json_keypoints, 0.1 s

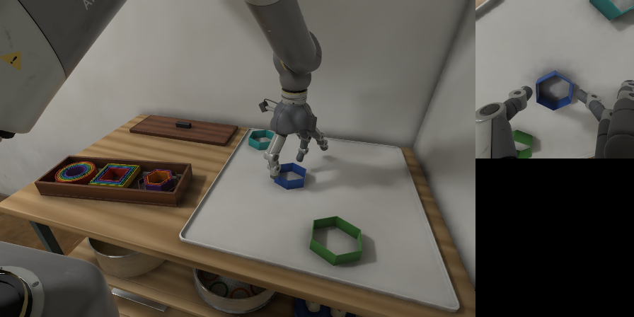R 638 -256 59, 2 -2 -100, 82 -57 3, 83, tips 0 -55 176, 30 121 160, 0 51 178, -30 122 159. Base. Camera 15 -272 458, 82 21 -53, 24 -97 -2
{"arm": {"points": [634.8, -254.3, 179.2, 595.2, -227.1, 57.7, 680.1, -285.4, 60.7], "thumb": [0.0, -55.4, 176.2], "index": [30.3, 120.9, 160.5], "middle": [0.0, 50.9, 178.1], "ring": [-30.3, 122.0, 158.8]}, "base": [0.0, 0.0, 0.000]}

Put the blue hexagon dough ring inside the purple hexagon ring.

{"arm": {"points": [634.8, -254.3, 166.0, 593.7, -226.1, 44.5, 681.8, -286.5, 47.6], "thumb": [0.0, -56.1, 176.2], "index": [30.3, 125.4, 156.0], "middle": [0.0, 54.1, 178.1], "ring": [-30.3, 124.9, 157.1]}, "base": [-0.1, 0.0, 0.000]}
